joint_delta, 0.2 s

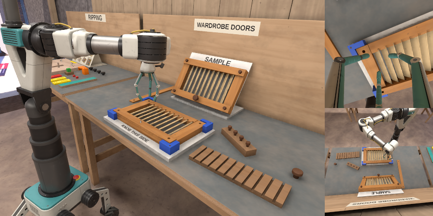R joints 97 80 -99 112 -92 85 8, 415 -365 97, -2 -1 -100, -91 -41 2, 68, tips 0 -40 200, 35 21 200, -35 20 200. Torso joints 318. Base. Camera -488 -1012 549, 77 48 -42, 53 -85 0

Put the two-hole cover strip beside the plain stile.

R517372475383522477359500t500500500i500501501m500500500 B500500500
